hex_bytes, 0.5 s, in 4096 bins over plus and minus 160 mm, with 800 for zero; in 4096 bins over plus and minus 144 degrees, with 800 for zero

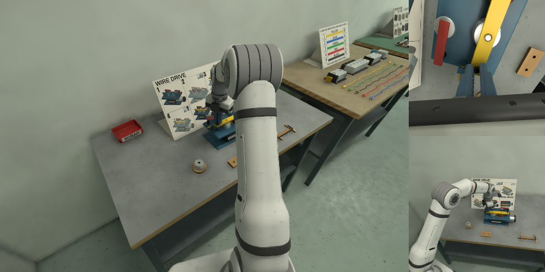R 62 555 687, 0 100 0, 84 0 -54, 9. Base. Camera 696, 0 69 73, 100 0 0

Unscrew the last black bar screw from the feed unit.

7FB8058047FF8017EEC8D800800800
